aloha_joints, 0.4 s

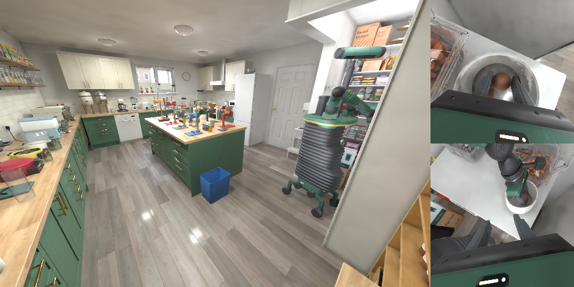R joints 69 54 73 133 113 -23 -6, 453 -127 1112, 30 44 -85, 82 -57 -1, 54. L joints -6 84 30 55 -23 31 140, 623 -86 907, 15 -34 -93, -91 -42 0, 44. Torso joints 830. Base. Camera 934 -1958 1530, -84 40 -36, 42 91 0
[-0.106, 1.468, 0.532, 0.964, -0.398, 0.544, 2.443, 0.40, 1.196, 0.944, 1.268, 2.314, 1.980, -0.400, -0.112, 0.49, 0.830, 0.000, 0.000, 0.000]

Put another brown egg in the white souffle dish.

[-0.126, 1.531, 0.530, 0.891, -0.393, 0.542, 2.424, 0.39, 1.196, 0.946, 1.268, 2.313, 1.981, -0.401, -0.113, 0.49, 0.830, 0.000, 0.000, 0.000]
